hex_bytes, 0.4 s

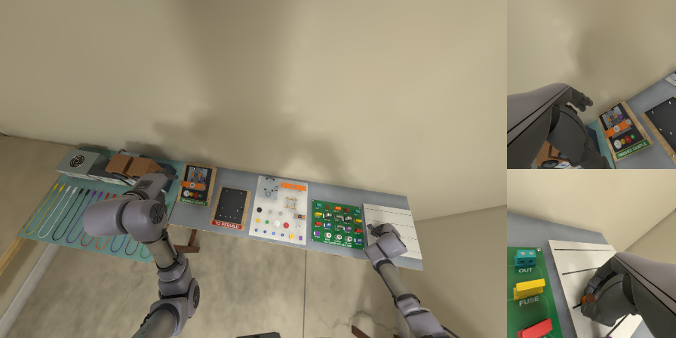R 609 898 83, 0 100 0, 86 0 51, 11, tips 15 33 124, 22 59 125, 5 59 125, -11 40 64, -27 38 58. L -290 556 178, -7 100 6, -5 5 -100, 96, tips 15 12 123, 26 -105 124, 5 -106 125, -16 -106 122, -40 -102 103. Base. Head -6 64. Camera 930, 0 90 43, 100 0 0

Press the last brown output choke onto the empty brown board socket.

8137F7671800800800FFF7FF8197FA7FE7F08038007EB7F77FF8017CA7FF8007EB800800800800800800000800800800800800800800800800800800800800800800800800800800800
